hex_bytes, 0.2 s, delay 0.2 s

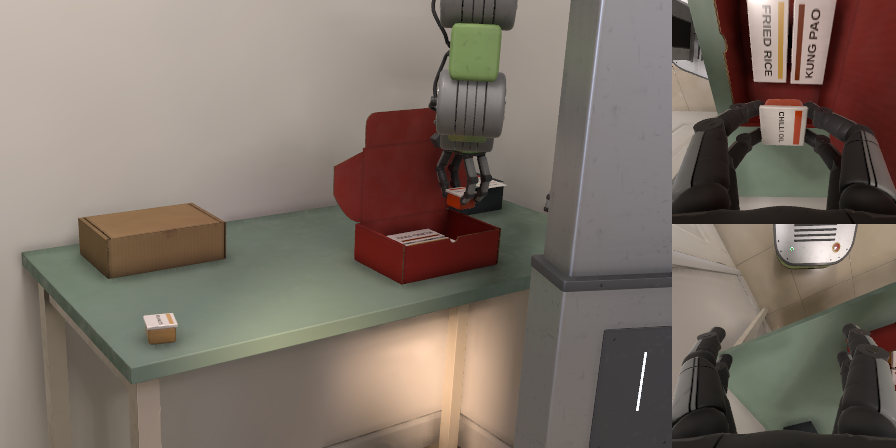R 526 493 1765, 0 100 0, -98 0 -20, 126, tips 18 -74 147, 18 74 147, -18 74 147, -18 -74 147. L 282 494 1843, 0 100 0, -54 0 84, 41, tips 18 28 146, 18 -29 147, -18 -29 146, -18 28 146. Base. Camera 634, 1 30 96, 100 -3 0

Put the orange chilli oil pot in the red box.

800800800800800800000800800800800800800800800800800800800807802916800800800CB1800800800800800800800800800800800800800800800
